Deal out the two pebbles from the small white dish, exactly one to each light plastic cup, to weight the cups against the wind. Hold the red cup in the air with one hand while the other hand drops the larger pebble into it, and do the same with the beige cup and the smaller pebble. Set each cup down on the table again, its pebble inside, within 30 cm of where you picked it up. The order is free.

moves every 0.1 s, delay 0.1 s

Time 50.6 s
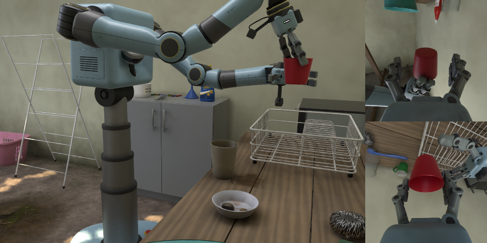C512 R587503471543590497508500600076e496492491 L586514477492500400600500492104e523519577

R501499514
R500499513
R500499509
hold
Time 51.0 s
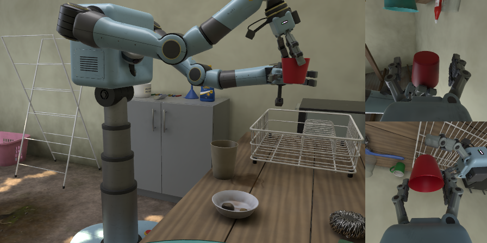C512 R587503476543590497508499600076e497493495 L586514477492500400600500492104e523519577

hold
hold
hold
hold
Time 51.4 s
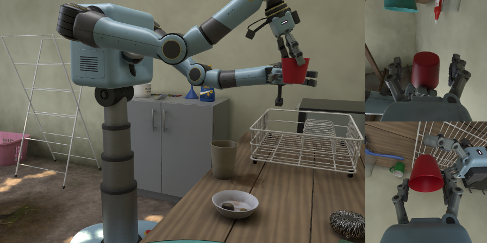C512 R587503477543590497508499600076e497493496 L586514477492500400600500492104e523519577

R499499500 L499499500
hold
hold
hold
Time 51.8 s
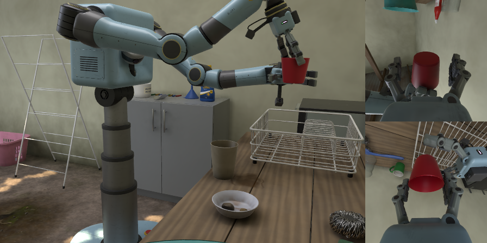C512 R587503477543590497508499600076e497493496 L586514477492500400600500492104e523519577

L499493497
L499487494
L499489494
L499496498
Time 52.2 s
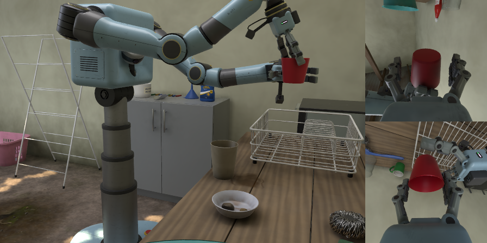C512 R587503477543590497508499600076e497493496 L585511475492500400600500492104e523518576

hold
hold
L500499500500500500462
hold
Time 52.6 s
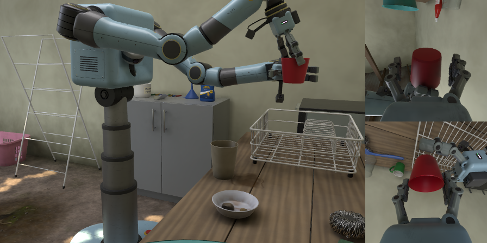C512 R587503477543590497508499600076e497493496 L585511475492500400600500492104e523517576

hold
L499500501
hold
hold
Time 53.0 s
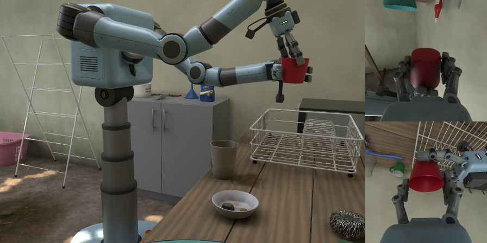C512 R587503477542591497508499600077e497493496 L586511475493500400600500493069e523517576

L499499500
hold
L499499500500500500500
hold
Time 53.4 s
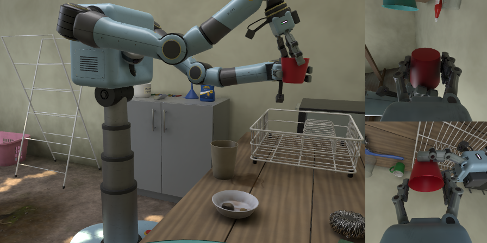C512 R587503477542591497508499600076e497493496 L586511475493500400600500493069e523517576

hold
R500499500500500500517
hold
hold
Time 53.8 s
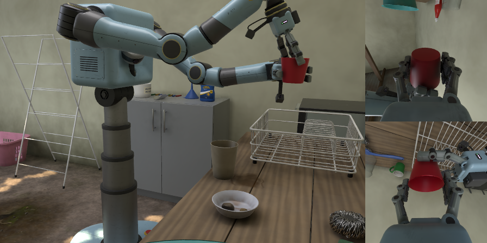C512 R587503477542591497508499600080e497493496 L585511475493500400600500493069e523517576

hold
hold
hold
R499498501
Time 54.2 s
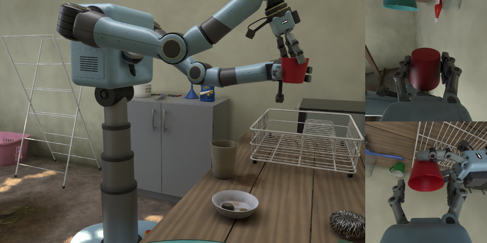C512 R587503477542591497508499600094e497493496 L585511475493500400600500493069e523517576

R499495501
R499491500500500501500
R499488500
R499484499500501500500
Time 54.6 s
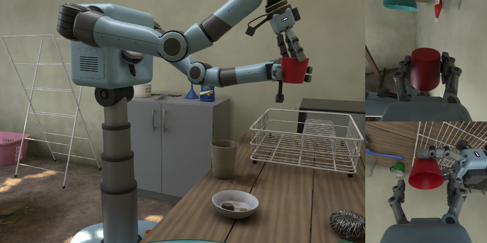C512 R587501477542591497508499600094e497491495 L585511475493500400600500493069e523517576

R497479498500501499500
R492478491499502496500
R485481480497503490500
R479488471495504485500
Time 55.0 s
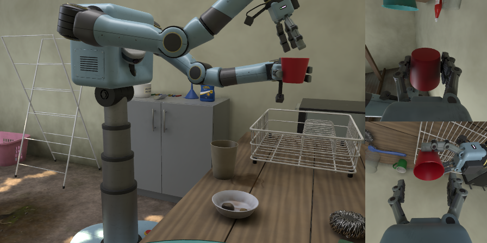C512 R586493476544590496510500600094e498488494 L586511475493500400600500493069e523517576

R476494467495504483500
R474500465494504483500
R472505463494505484500
R471512462495506487500
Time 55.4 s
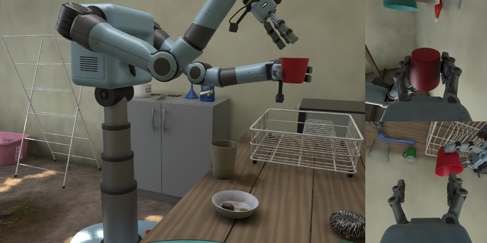C512 R575490460565574486517505599094e491506489 L585511475492500400600500492069e523517576

R471521463497506492500
R472529465499506499500
R473535468501506505500
R474538470503506509500
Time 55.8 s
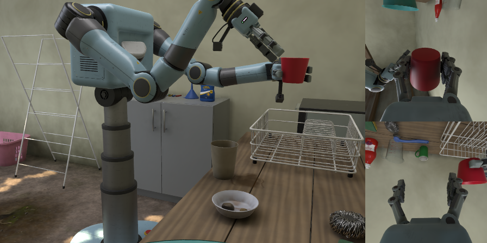C512 R563500445569568477526506596094e478522480 L585511475492500400600500492069e523517576

R474539470505506512500
R474539470505506513500
R474539471505506512500
R474539471504506511500
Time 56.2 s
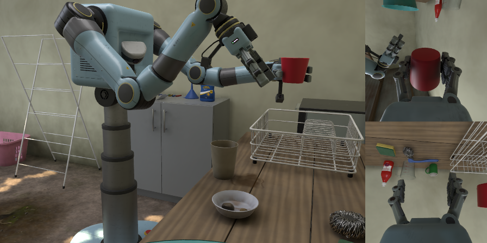C512 R552517432555580477533505594094e469526471 L585511475493500400600500493069e523517576

R475538471503506509500
R475538471504506509500
R474538471505506511500
R475536473507506513500
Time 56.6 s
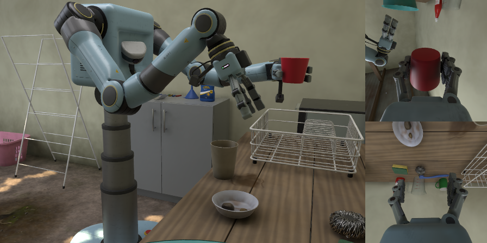C512 R541533420541588478540504591094e460528463 L585511475493500400600500493069e523517576

R477534476508506514500
R480532480509505515500
R484532484510504515500
R488530489510503513500
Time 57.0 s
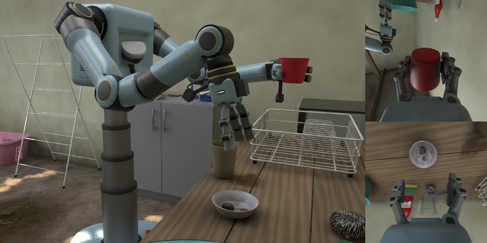C512 R532549410520597488547502588094e459524458 L585511475493500400600500493069e523517576

R493526495508502511500
R496520499506501509500
R498515501505501507500
R499512501504500505500
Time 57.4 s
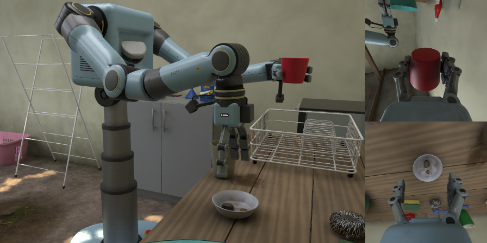C512 R529559408504600499549498587094e464517456 L585511475493500400600500493069e523517576

R500509500503500503500
R500505500502500502500
R499502501
hold
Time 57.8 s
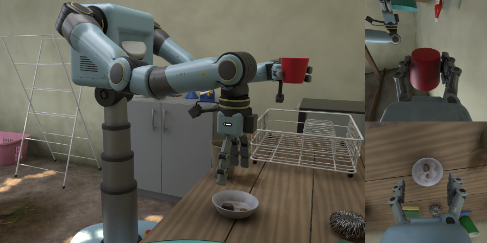C512 R529563408500600504549497587094e468512456 L585511475493500400600500493069e523517576

hold
R500499500
R500506501500500500460
R500517502501500501460
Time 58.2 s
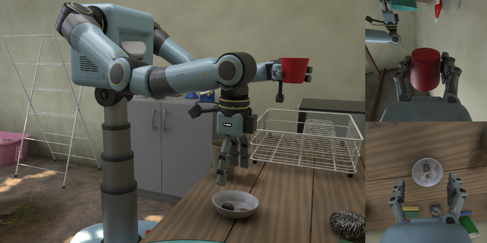C512 R529563408500600504549497587094e468512456 L585511475493500400600500493069e523517576

R499526503501500501460
R499527503501500500460
R499525502500500500460
R500520501500500500469
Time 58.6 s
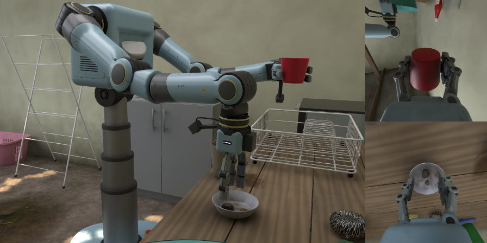C512 R529572409499600505549496587058e468513457 L586511475493500400600500493069e523517576

R501516500
R500512500
R500509500
R499509500
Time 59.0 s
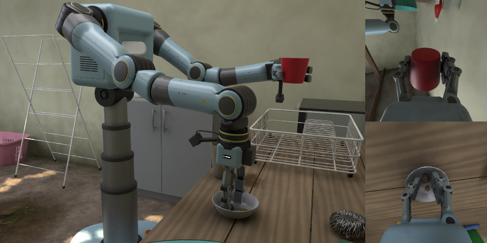C512 R529581409499600505549496587027e470511457 L585511475493500400600500493069e523517576

R500507500
hold
hold
R499503500
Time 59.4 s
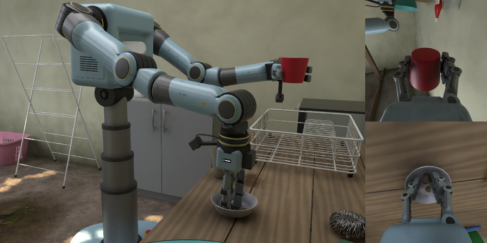C512 R529582409499600505549496587027e471509457 L585511475493500400600500493069e523517576

hold
R499503501500500500490
hold
hold
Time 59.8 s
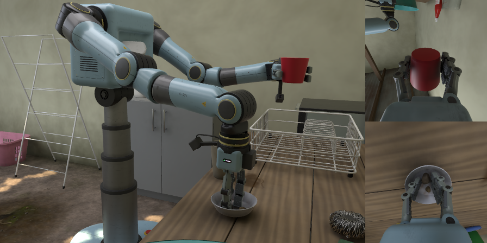C512 R529582409499600505549496587021e471509457 L585511475493500400600500493069e523517576

hold
R499498500
R499493499
R499485499499499499500
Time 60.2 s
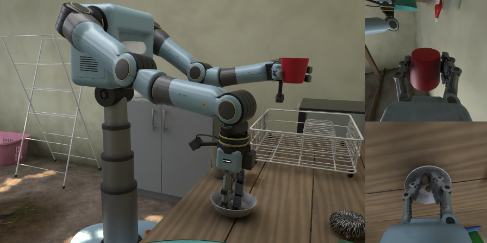C512 R529582409498600505549496587019e471509457 L585511475493500400600500493069e523517576

R499479500499499498496
R500473502499498498508
R503464504499497497500
R507456508499496496500
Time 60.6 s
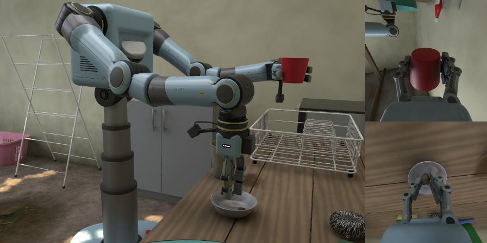C512 R530572409501600504547496588019e467515457 L585511475492500400600500492069e523517576

R512451512499495495500
R517450517498493493500
R522452522497492492500
R526455525497492492500
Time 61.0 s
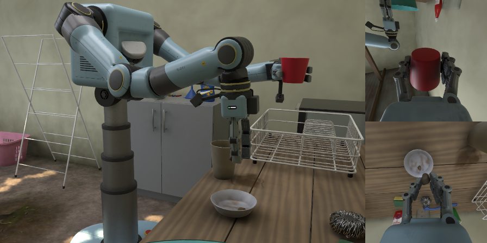C512 R535552414510599501539495592020e467517458 L585511475492500400600500492069e523517576

R528456526497492491500
R528457527497491491500
R527458527497492492500
R528458527497493492500
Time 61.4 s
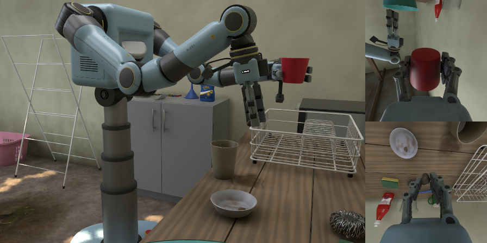C512 R547534425522597498527496596020e472515463 L585511475493500400600500493069e523517576

R528458528498494493500
R527458527498494494500
R527458527498495495500
R527458527498496495500
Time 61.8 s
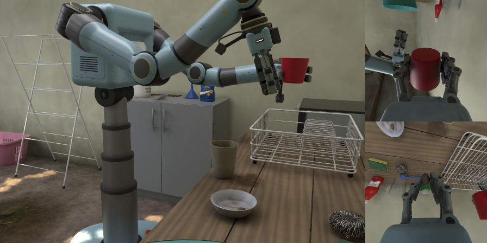C512 R559517437532595497518497598020e481508469 L585511475493500400600500493069e523517576

R527458527499496496500
R527458527499496496500
R528458527499497496500
R529462529499497496500
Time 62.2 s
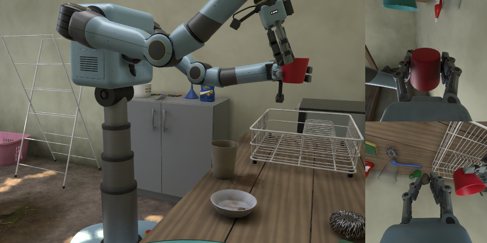C512 R569501447536593497513498599020e490495476 L585511475493500400600500493069e523517576

R531469533499497496500
R529482537499498497500
R523498541499499498500
R514509539499499498500
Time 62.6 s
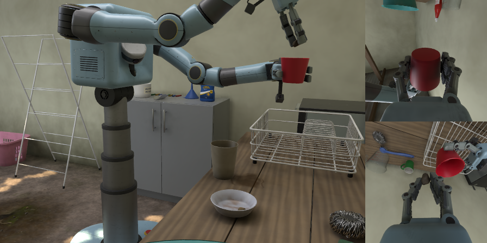C512 R583489463541591497509499600020e496481484 L585511475493500400600500493069e523517576

R506512532
R502510524
R501507518
R501504512
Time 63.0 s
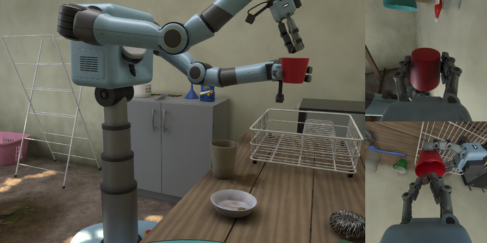C512 R586493475542591496508500600020e498486493 L585511475493500400600500493069e523517576

R500502506
hold
hold
hold
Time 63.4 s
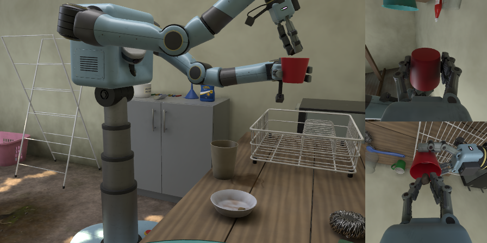C512 R586494477542591497508500600020e498487495 L585511475493500400600500493069e523517576

R499499500500500500540
R499499500500500500540
R499499500500500500540
R500500501500500500540
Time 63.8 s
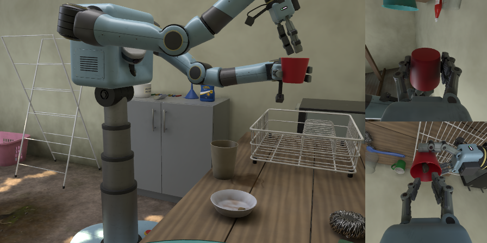C512 R586494477542591497508500600028e498487495 L585511475493500400600500493069e523517576

R500500501500500500540
R499499501500500500540
R499499500500500499529
hold
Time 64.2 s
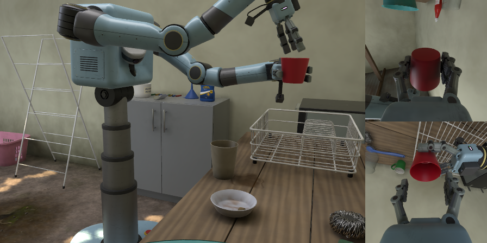C512 R586494477542591497508500600089e498487495 L586511475493500400600500493068e523517576

hold
hold
R500503500
R500511500
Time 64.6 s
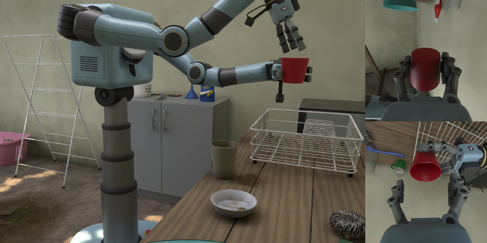C512 R586494477543590497508500600097e498488495 L585511475493500400600500493068e523517576

R501516500
R501516500
R500512500
R500510500
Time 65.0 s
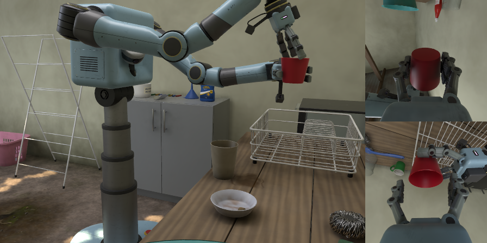C512 R587501477542590497508500600097e497491496 L586511475493500400600500493068e523517576

R500507500
R500503500
hold
hold
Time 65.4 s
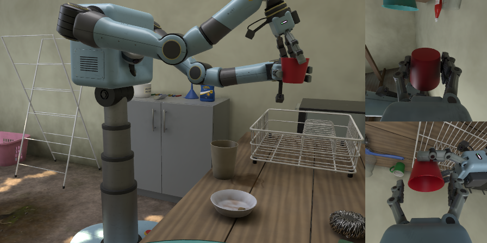C512 R587503477543590497508500600097e497493496 L586511475493500400600500493068e523517576

R499499500500500500477
hold
hold
hold
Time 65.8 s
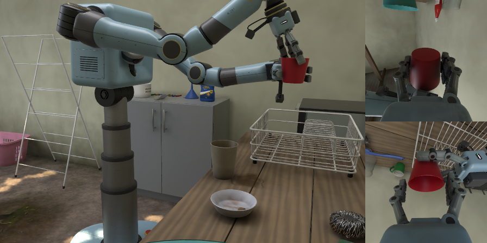C512 R587503477543590497508500600082e497493496 L585511475493500400600500493068e523517576

hold
hold
hold
hold
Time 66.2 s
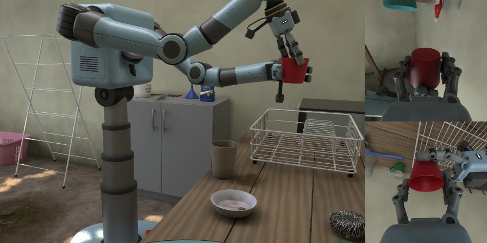C512 R587503477543590497508500600076e497493496 L585511475493500400600500493068e523517576

L499499501500500500535
hold
hold
L500500500
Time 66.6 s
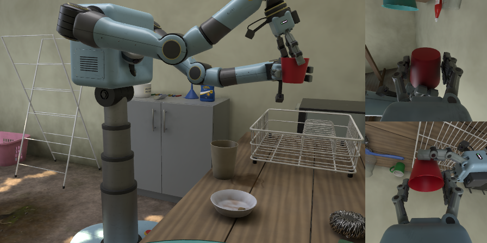C512 R587503477543590497508500600076e497493496 L585511475493500400600500493080e523517576

hold
hold
R499499493
R498499479
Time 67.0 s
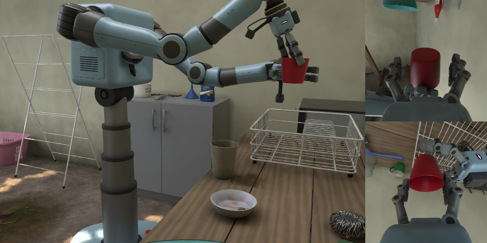C512 R587503477542590497508500600076e497493496 L586511475493500400600500493104e523517576

R495500464
R492501454
R488504451
R483506451
